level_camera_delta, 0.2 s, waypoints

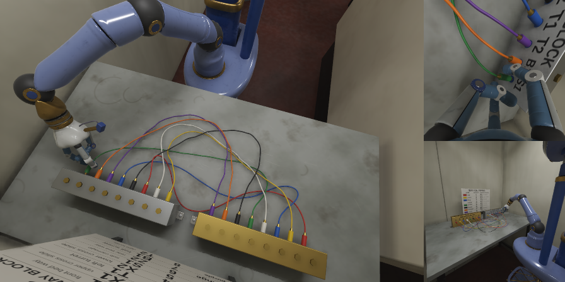R -380 618 163, 15 87 -46, -38 -38 -84, 36, tips 0 28 102, 21 12 147, -21 12 146. Base. Camera 676, 2 94 35, 100 -2 0

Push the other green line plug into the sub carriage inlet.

R500499501500500500501t500500500i500500500m500500500 B500500500
